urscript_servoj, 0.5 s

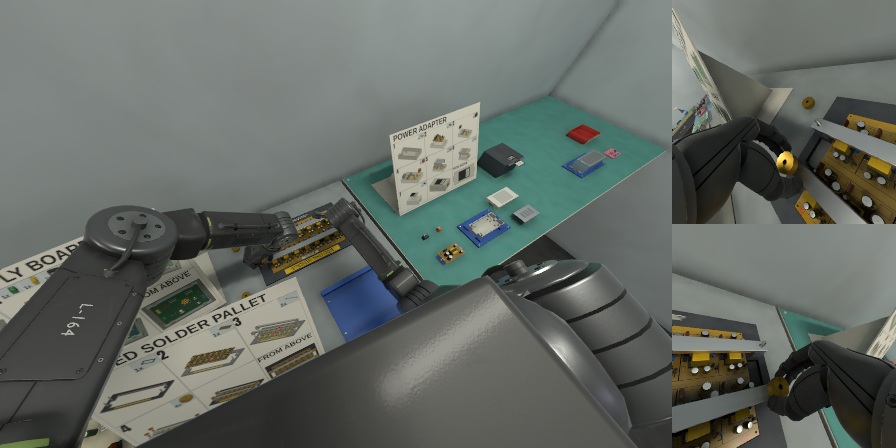R joints 10 9 -14 93 -19 -79 57, 519 -239 850, 1 1 -100, 74 -67 0, 19, tips 13 23 104, 20 55 105, 5 54 105, -9 34 48, -18 34 43. L joints 79 -3 -132 69 76 -81 157, 494 62 849, 0 0 -100, -26 -97 1, 34, tips 13 -16 104, 20 -62 105, 5 -63 106, -8 -34 55, -18 -33 49. Torso joints 840. Base. Camera 120 -30 1498, 52 -23 -83, -40 -92 0
servoj([0.1725, 0.1593, -0.2459, 1.6176, -0.3343, -1.3708, 0.9982]) # right
rq_move(194) # right
set_thumb([0.013, 0.023, 0.104]) # right
set_index([0.020, 0.055, 0.105]) # right
set_middle([0.005, 0.054, 0.105]) # right
set_ring([-0.009, 0.034, 0.048]) # right
set_little([-0.018, 0.034, 0.043]) # right
servoj([1.3780, -0.0494, -2.3039, 1.1976, 1.3311, -1.4064, 2.7474]) # left
rq_move(148) # left
set_thumb([0.013, -0.016, 0.104]) # left
set_index([0.020, -0.062, 0.105]) # left
set_middle([0.005, -0.063, 0.106]) # left
set_ring([-0.008, -0.034, 0.055]) # left
set_little([-0.018, -0.033, 0.049]) # left
set_torso([0.840])
set_base([0.000, 0.000, 0.0000])

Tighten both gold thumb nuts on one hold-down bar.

servoj([0.1829, -0.0271, -0.1038, 1.5658, -0.5681, -1.4104, 1.0372]) # right
rq_move(241) # right
set_thumb([0.015, 0.035, 0.101]) # right
set_index([0.019, 0.049, 0.104]) # right
set_middle([0.005, 0.051, 0.104]) # right
set_ring([-0.009, 0.035, 0.047]) # right
set_little([-0.018, 0.035, 0.043]) # right
servoj([1.3791, -0.0662, -2.3166, 1.1722, 1.3648, -1.4118, 2.7579]) # left
rq_move(149) # left
set_middle([0.005, -0.062, 0.105]) # left
set_base([0.000, 0.000, -0.0001])
